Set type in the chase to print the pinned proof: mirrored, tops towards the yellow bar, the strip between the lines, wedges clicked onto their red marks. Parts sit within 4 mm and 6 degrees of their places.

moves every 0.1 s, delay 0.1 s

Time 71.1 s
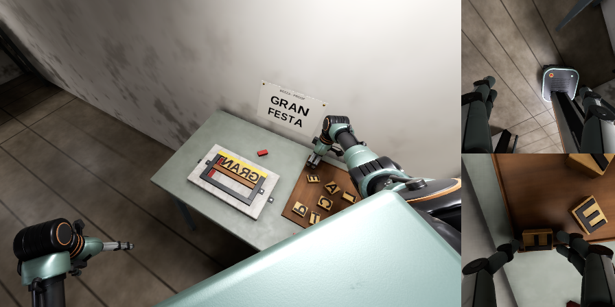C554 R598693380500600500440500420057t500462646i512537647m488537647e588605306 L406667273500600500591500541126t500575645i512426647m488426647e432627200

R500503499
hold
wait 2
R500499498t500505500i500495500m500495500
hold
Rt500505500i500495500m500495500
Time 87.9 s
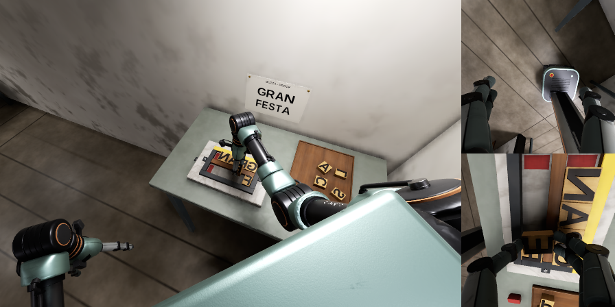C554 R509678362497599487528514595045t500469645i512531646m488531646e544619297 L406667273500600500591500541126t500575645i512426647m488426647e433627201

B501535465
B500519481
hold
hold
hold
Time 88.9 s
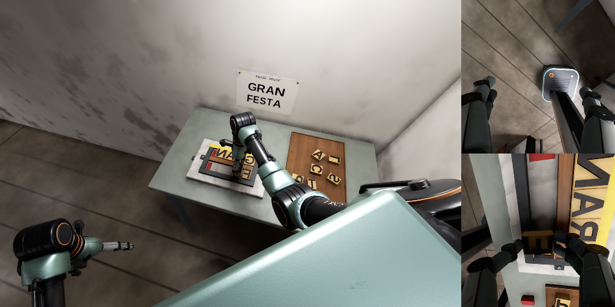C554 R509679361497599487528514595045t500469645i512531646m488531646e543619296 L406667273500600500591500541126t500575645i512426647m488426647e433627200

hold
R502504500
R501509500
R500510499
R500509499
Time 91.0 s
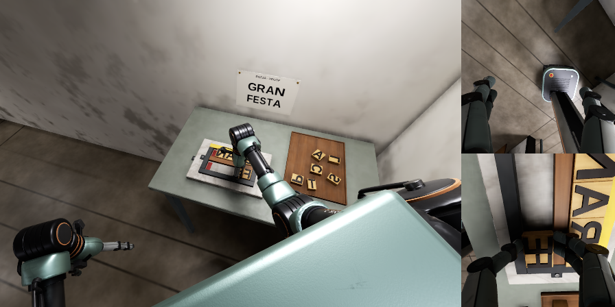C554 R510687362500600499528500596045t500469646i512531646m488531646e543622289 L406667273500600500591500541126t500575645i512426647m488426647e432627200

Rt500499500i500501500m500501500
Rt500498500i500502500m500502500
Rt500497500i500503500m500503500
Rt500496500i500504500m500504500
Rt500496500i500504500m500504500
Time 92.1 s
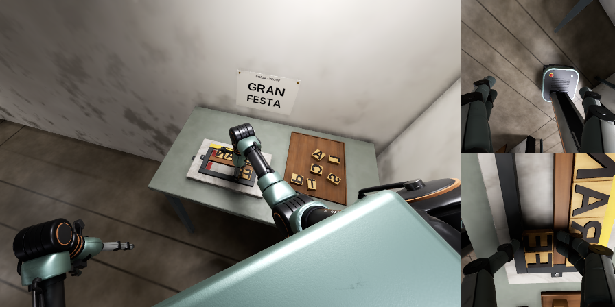C554 R511686362500600499528500596057t500462646i512537647m488537647e543622289 L406667273500600500591500541126t500575645i512426647m488426647e432627200

R501483499
R504480499500502500500
R512482499500506500500
R522488498500512500500
R535494497500519500500
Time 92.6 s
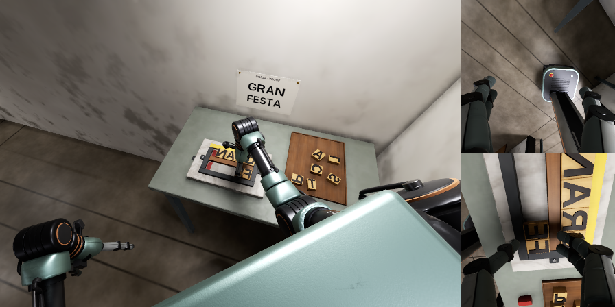C554 R515678362500600500536499593057t500462646i512537647m488537647e547623288 L406667273500600500591500541126t500575645i512426647m488426647e432627200

R548497497500526500500
R559499497500531501500
R564500497500535501500
R566500496499536500500
R567499496499537500500
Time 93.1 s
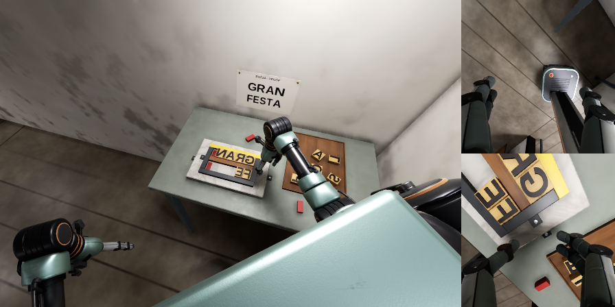C554 R545677360500600500581500559058t500462646i512537647m488537647e575621287 L406667273500600500591500541126t500575645i512426647m488426647e432627200

R568499496500538500500
R566499496500537500500
R567499495500538500500
R568499495500538500500
R568500496500538500500
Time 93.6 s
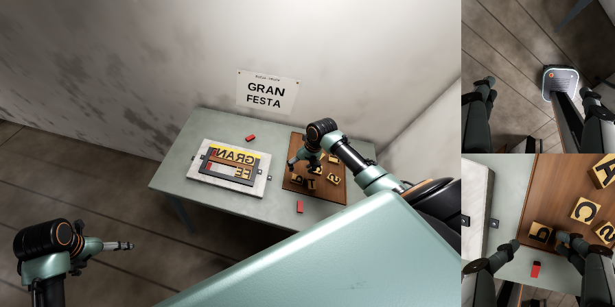C554 R581677359500600500600500493058t500462646i512537647m488537647e607603285 L406667273500600500591500541126t500575645i512426647m488426647e432627200

R565501496500536500500
R560505496500534500500
R553509497500530499500
R541513497500523499500
R530514497500517499500
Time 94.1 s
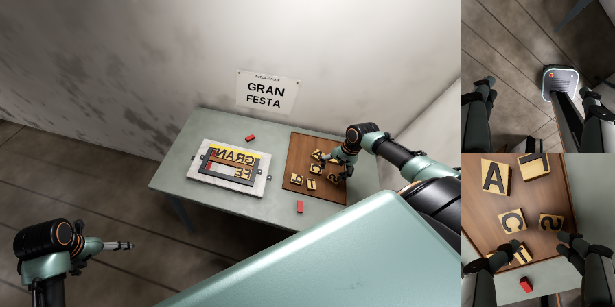C554 R611682358500600499579500439058t500462646i512537647m488537647e617591286 L406667273500600500591500541126t500575645i512426647m488426647e431627200

R516512497500510500500
R507508498
R502504498500501499500
hold
R499499499501500500500
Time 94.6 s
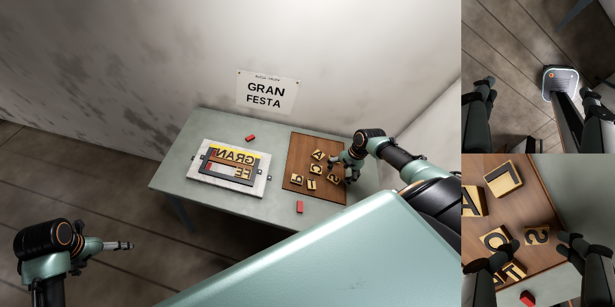C554 R616686358500600499573499432058t500462646i512537647m488537647e615593286 L406667273500600500591500541126t500575645i512426647m488426647e432627200

hold
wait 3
R499498499
R499497499
hold
hold
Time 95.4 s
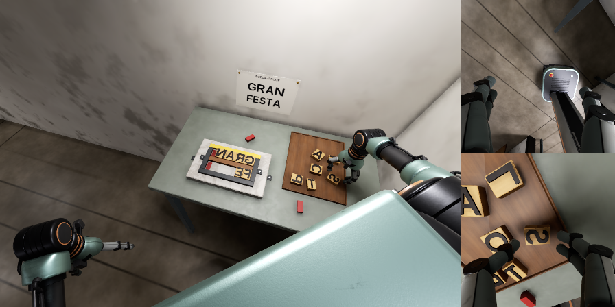C554 R616686358500600500573500432058t500462646i512537647m488537647e615593286 L406667273500600500591500541126t500575645i512426647m488426647e432627200

hold
R499505499
R499511499
R498512500
R498511500
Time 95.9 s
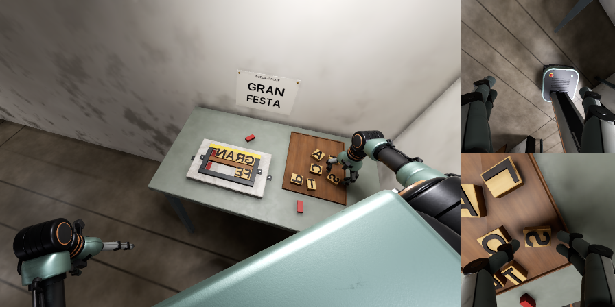C554 R616690358500600500573500432058t500462646i512537647m488537647e613596286 L406667273500600500591500541126t500575645i512426647m488426647e432627200

R499509500500499500500
R499508499
R499505498
R500503498
R500501499
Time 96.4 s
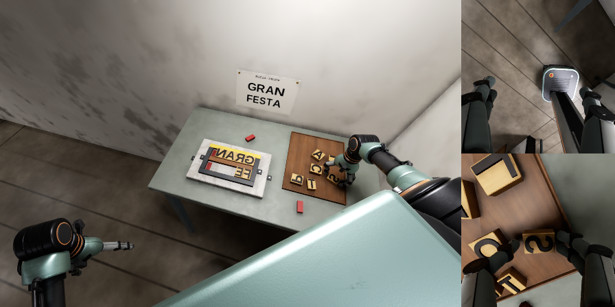C554 R616694358500600500574500433058t500462646i512537647m488537647e609600287 L406667273500600500591500541126t500575645i512426647m488426647e432627200

hold
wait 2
Rt500505500i500495500m500495500
hold
Rt500505500i500495500m500495500
Rt500501500i500499500m500499500
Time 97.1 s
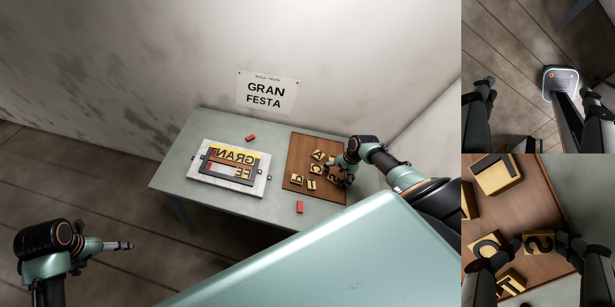C554 R616694358500600500574500432050t500466646i512533647m488533647e609600288 L406667273500600500591500541126t500575645i512426647m488426647e432627200

Rt500505499i500497500m500496500
Rt500510498i500493499m500493499
Rt500514496i500489498m500489498
hold
R500496499t500514497i500488498m500488498
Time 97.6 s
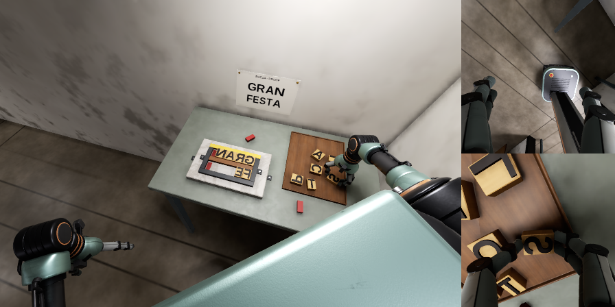C554 R616694358500600500574500432045t500469645i512531647m488531647e609600287 L406667273500600500591500541126t500575645i512426647m488426647e432627200

R500490499m500488497
R500483499
R499476499
R494472499500497500500
R487471499500493500500
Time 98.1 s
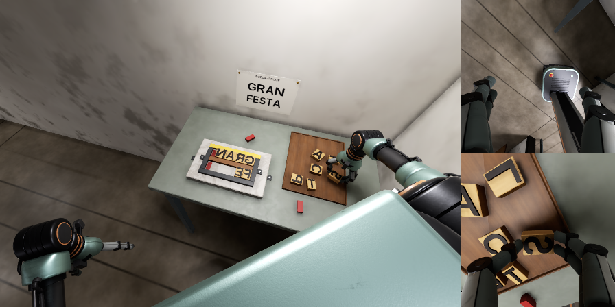C554 R615685359500600500575500434045t500469645i512531647m488530647e615593286 L406667273500600500591500541126t500575645i512426647m488426647e432627200

R476475499500488500500
R463482500500482500500
R451489502500476500500
R442495503500472500500
R436498503500469500500
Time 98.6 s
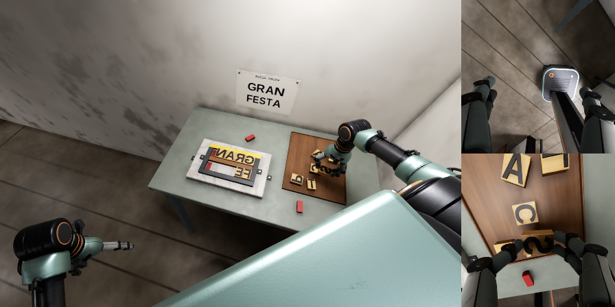C554 R597677359500600500591500460045t500469645i512531647m488530647e616592286 L406667273500600500591500541126t500575645i512426647m488426647e431627200

R435499503500468500500
R435498503500467501500
R433498503500466502500
R434499503500467503500
R435499503499467503500
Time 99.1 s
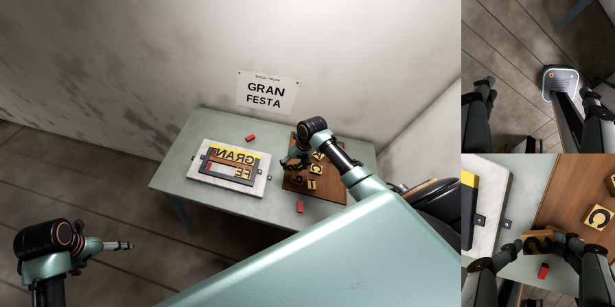C554 R559677361498600499597502525045t500469645i512531647m488530647e589615288 L406667273500600500591500541126t500575645i512426647m488426647e432627200

R435499504499467504500
R435499504498467505500
R436499503497467504500
R435499504497467504500
R437499503498468503500
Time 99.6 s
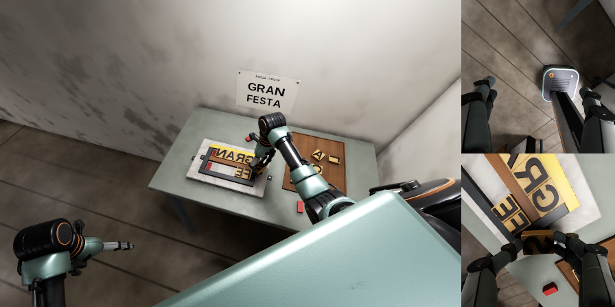C554 R528677363494600493569510571045t500469645i512531647m488530647e563621292 L406667273500600500591500541126t500575645i512426647m488426647e432627200

R442499503498471502500
R452499502498476501500
R465500501499482501500
R477502500500487501500
R490503500
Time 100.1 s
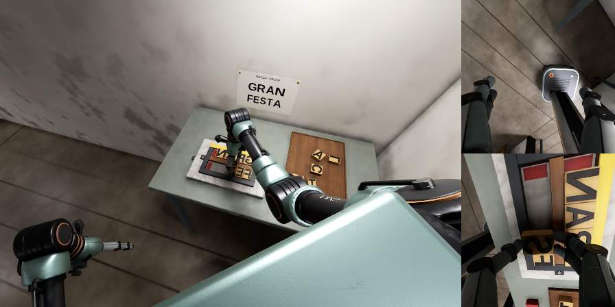C554 R502678364496599486530514594045t500469645i512531647m488530647e537616299 L406667272500600500591500541126t500575645i512426647m488426647e433627200

R497502500501498500500
hold
hold
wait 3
R502499499
hold
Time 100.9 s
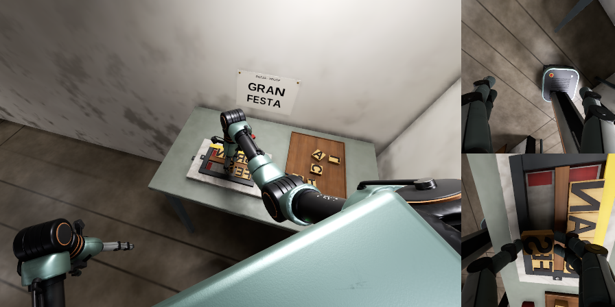C554 R500679365496599487528513595045t500469645i512531647m488530647e536616300 L406667272500600500591500541126t500575645i512426647m488426647e432627200

hold
hold
R501505499
R501510499
R501510499
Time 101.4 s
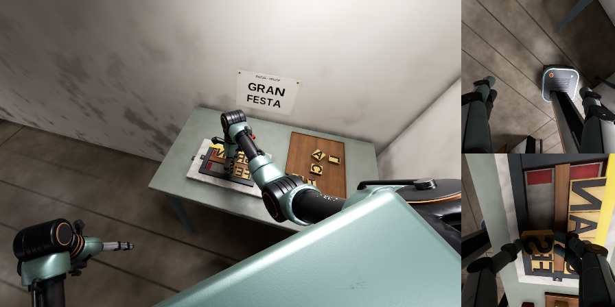C554 R501681364496599487528514595045t500469645i512531647m488530647e536616300 L406667273500600500591500541126t500575645i512426647m488426647e432627200

R501508499
R501506499
R501504500
R501502502
R502500503
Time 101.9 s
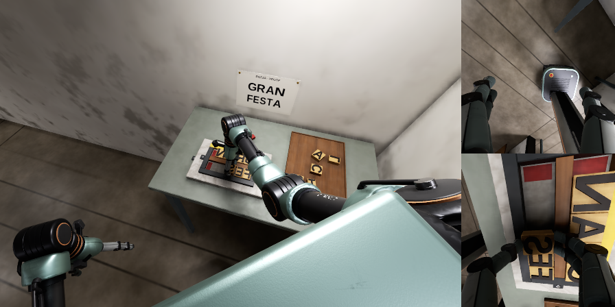C554 R501685365496599487528514595045t500469645i512531647m488530647e536616300 L406667273500600500591500541126t500575645i512426647m488426647e432627200

R502501501503500499500
R502502498507500498500
R502503496509500497500
R502504495509500497500i500490497m500490498
R502503496506500498500
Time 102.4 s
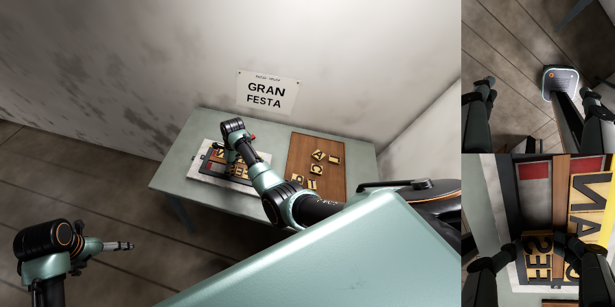C554 R502686365500600498528502596045t500468646i512530647m488530646e536619294 L406667273500600500591500541126t500575645i512426647m488426647e432627200

R502501497
hold
R502499499
hold
hold
